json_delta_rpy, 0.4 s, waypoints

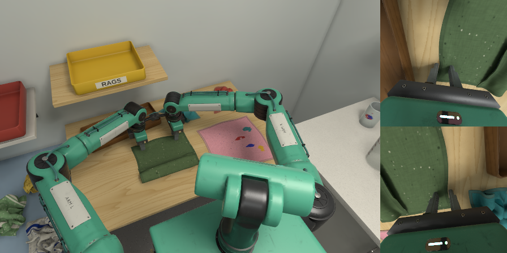R 659 -79 13, 0 0 -100, 100 -1 0, 26. L 661 82 13, 0 1 -100, -100 0 0, 27. Base. Camera -68 157 921, 61 -27 -74, -39 -92 1

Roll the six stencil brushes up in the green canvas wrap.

{"right": {"position": {"x": -2.1, "y": 0.1, "z": -2.9}, "rotation": {"roll": -0.1, "pitch": -0.2, "yaw": 0.0}, "grip": 0.18}, "left": {"position": {"x": -2.9, "y": 0.3, "z": -3.0}, "rotation": {"roll": -0.2, "pitch": 0.1, "yaw": 0.0}, "grip": 0.19}}
